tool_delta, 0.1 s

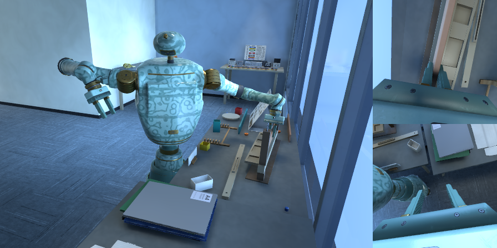R -349 362 1091, 45 88 -15, -33 1 -94, 56. L 525 588 1409, -13 96 -26, -90 0 43, 12. Base. Camera 744, 1 35 94, 100 -2 0

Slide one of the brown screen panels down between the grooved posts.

R500500500 L495500515501500500489 B500500500
